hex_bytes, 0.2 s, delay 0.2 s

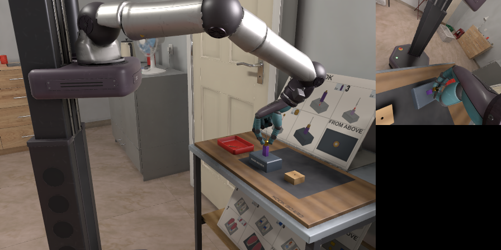R 239 360 905, 0 100 -1, -93 0 37, 7, tips 15 35 124, 24 58 125, 6 57 124, -10 43 56, -22 42 51. Base. Camera 461, -1 32 95, 100 3 0

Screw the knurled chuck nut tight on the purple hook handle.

8067F17FD8027FED8EFFF800800800800800800800800800800800800800800800800800800
